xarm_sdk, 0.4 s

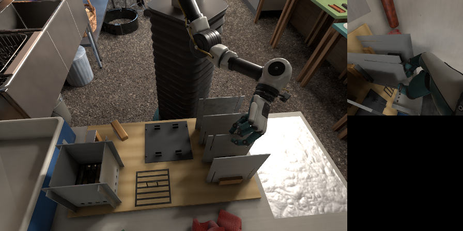R 526 -482 193, -47 -47 -74, 71 -71 0, 21, tips 15 30 124, 24 65 125, 6 66 125, -10 40 66, -22 39 60. Base. Camera 588 -864 710, -40 48 -78, 77 64 0
arm.set_servo_cartesian([526.4, -482.1, 192.6, 179.7, 41.9, 44.6])
arm.set_gripper_position(185)
arm.move_thumb(15.1, 29.9, 123.8)
arm.move_index(23.6, 65.2, 125.1)
arm.move_middle(6.4, 66.3, 124.8)
arm.move_ring(-9.8, 40.2, 66.1)
arm.move_little(-21.6, 39.4, 59.7)
base.move(0.0, 0.0, 0.0)

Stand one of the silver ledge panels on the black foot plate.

arm.set_servo_cartesian([525.8, -481.9, 173.3, 179.7, 41.9, 44.7])
arm.set_gripper_position(130)
arm.move_thumb(15.3, 28.5, 124.2)
arm.move_index(23.4, 65.2, 125.6)
arm.move_middle(6.4, 65.1, 125.3)
arm.move_ring(-9.8, 40.2, 66.3)
arm.move_little(-21.0, 39.4, 59.6)
base.move(-0.1, -0.1, 0.0)
